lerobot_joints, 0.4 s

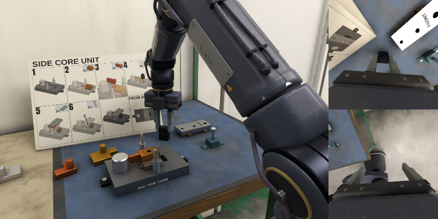R joints -4 7 17 85 -21 96 20, 393 -209 310, 0 0 -100, 0 -100 0, 110. L joints 5 40 -3 80 -21 60 -32, 547 290 45, 0 0 -100, -58 -81 0, 32. Torso joints 487. Base. Camera -128 448 363, 91 -22 -35, -24 -97 -3
{"right_j1.pos": -3.6, "right_j2.pos": 6.7, "right_j3.pos": 17.0, "right_j4.pos": 85.0, "right_j5.pos": -20.7, "right_j6.pos": 95.6, "right_j7.pos": 19.9, "right_grip.pos": 100, "left_j1.pos": 4.7, "left_j2.pos": 39.8, "left_j3.pos": -2.7, "left_j4.pos": 79.5, "left_j5.pos": -21.1, "left_j6.pos": 59.9, "left_j7.pos": -32.0, "left_grip.pos": 29, "t1.pos": 486.6, "forward.pos": 0.0, "left.pos": 0.0, "turn_left.pos": 0.0}

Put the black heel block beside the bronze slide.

{"right_j1.pos": -3.6, "right_j2.pos": 6.6, "right_j3.pos": 17.0, "right_j4.pos": 85.1, "right_j5.pos": -20.7, "right_j6.pos": 95.6, "right_j7.pos": 19.9, "right_grip.pos": 100, "left_j1.pos": 4.1, "left_j2.pos": 38.2, "left_j3.pos": -2.5, "left_j4.pos": 78.5, "left_j5.pos": -20.8, "left_j6.pos": 62.6, "left_j7.pos": -32.2, "left_grip.pos": 0, "t1.pos": 486.6, "forward.pos": 0.0, "left.pos": -0.1, "turn_left.pos": 0.0}
